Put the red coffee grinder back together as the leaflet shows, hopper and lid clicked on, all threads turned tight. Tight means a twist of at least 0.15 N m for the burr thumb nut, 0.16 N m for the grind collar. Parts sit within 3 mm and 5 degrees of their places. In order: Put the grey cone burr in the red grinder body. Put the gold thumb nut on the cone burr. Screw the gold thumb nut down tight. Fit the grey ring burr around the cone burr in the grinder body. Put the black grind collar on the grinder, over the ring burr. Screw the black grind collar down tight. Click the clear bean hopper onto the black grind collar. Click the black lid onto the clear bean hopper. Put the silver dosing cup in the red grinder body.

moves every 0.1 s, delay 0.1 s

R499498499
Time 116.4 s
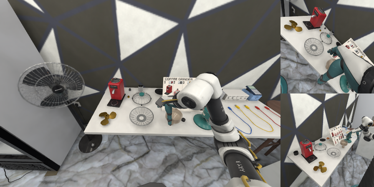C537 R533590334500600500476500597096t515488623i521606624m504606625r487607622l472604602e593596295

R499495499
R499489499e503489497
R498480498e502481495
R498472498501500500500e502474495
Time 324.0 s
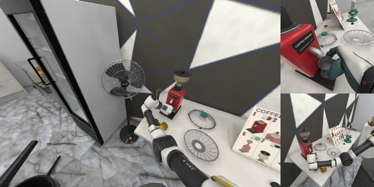C537 R564640393541570558582500443048t514513624i524575626m506577625r490543556l478542551e530611302

hold
hold
R500498499
R500497499
R499497498
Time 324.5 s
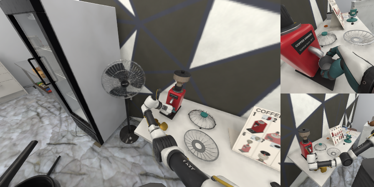C537 R564640393541571558582500443048t515513624i524575626m506577625r490543556l478542551e530611302

R498497498
R498498498
hold
R499500499
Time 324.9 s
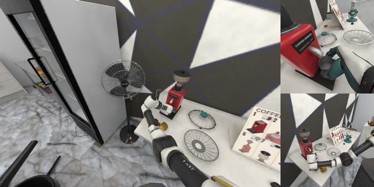C537 R564640393541571558582500443048t515513624i524575626m506577625r490543556l478542551e530612301

hold
R499500499
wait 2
R499498499
R499497499
R499497500
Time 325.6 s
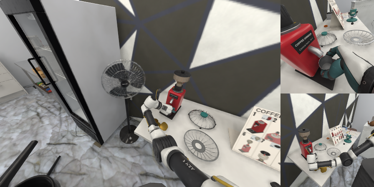C537 R564641393541570558582499443048t515513624i524575626m506577625r490543556l478542551e530611302

R499497501
hold
R499499499
R499500499
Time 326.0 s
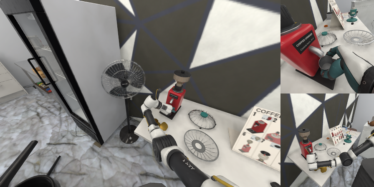C537 R563640394541571558582500443048t515513624i524575626m506577625r490543556l478542551e530611302

R499501499
hold
Rt500511499i499494499
hold
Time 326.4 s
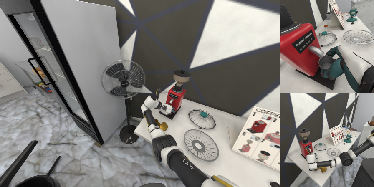C537 R563641394541570558582500443048t516514624i524576626m506577625r490543556l478542551e530611302

hold
Rt499506500i499497500m500496500
Rt499500500i501500500m500499500
Rt500498500i500502500m500502500
Rt500496500i500504500m500504500
Rt500490500i499513500m500510500r500499502l500499501
